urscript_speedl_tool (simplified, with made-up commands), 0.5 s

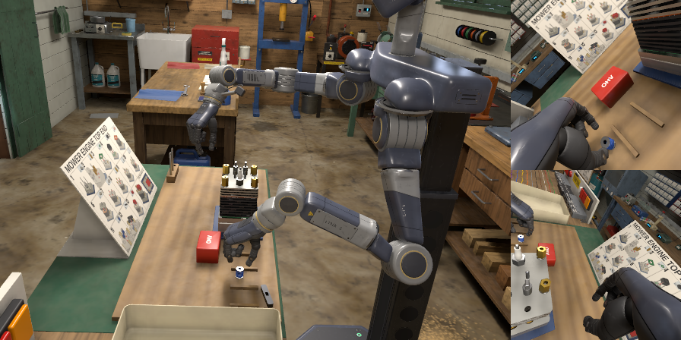R -126 502 1271, 12 99 -9, -67 2 -74, 15, tips 15 26 125, 15 68 126, 7 43 74, -10 40 66, -22 39 60. L -3 658 913, 0 100 0, 97 0 -24, 19, tips 14 -24 124, 15 -72 125, 6 -44 74, -10 -40 66, -21 -39 60. Base. Camera 722, 2 41 91, 100 -6 0

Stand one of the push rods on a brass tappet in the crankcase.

right: speedl(in_tool([-0.267, -0.036, 0.029, -0.06, -0.15, 0.63]), a=5)
right: rq_move(220)
right: set_thumb([0.000, -0.001, -0.002])
right: set_index([0.001, -0.001, 0.000])
right: set_middle([0.000, 0.000, 0.000])
right: set_ring([0.000, 0.000, 0.000])
right: set_little([0.000, 0.000, 0.000])
left: speedl(in_tool([0.001, 0.000, 0.000, 0.00, 0.00, 0.00]), a=5)
left: rq_move(205)
left: set_thumb([0.000, 0.000, 0.000])
left: set_index([0.000, 0.000, 0.000])
left: set_middle([0.000, 0.000, 0.000])
left: set_ring([0.000, 0.000, 0.000])
left: set_little([0.000, 0.000, 0.000])
set_base([0.000, 0.000, 0.000])
